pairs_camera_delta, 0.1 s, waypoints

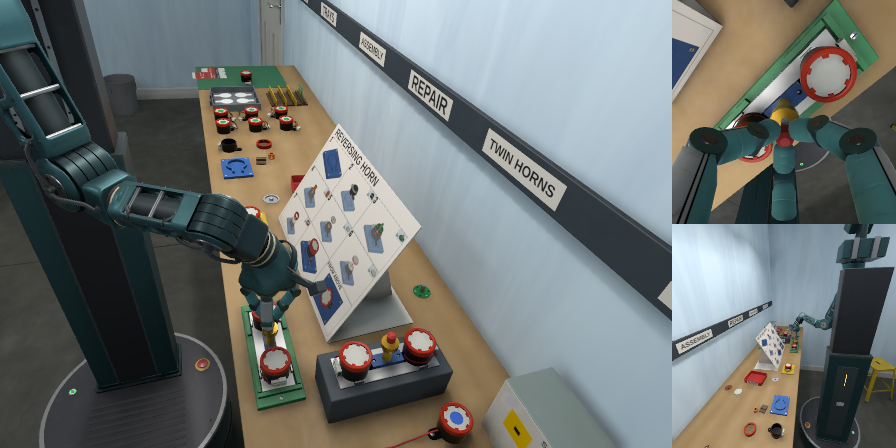R -117 162 738, -8 79 61, -85 27 -46, 10, tips 0 -12 152, 12 7 152, -12 7 152. Base. Camera 685, 8 -79 -60

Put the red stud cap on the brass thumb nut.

position x=+1 y=+4 z=+3 rotation rx=-0.2 ry=-0.2 rz=-0.1 grip=-10 thumb thumb_x=+0 thumb_y=+7 thumb_z=-3 index index_x=-10 index_y=-5 index_z=-6 middle middle_x=+10 middle_y=-5 middle_z=-6 | base forward=+0 left=+0 turn_left=+0.0
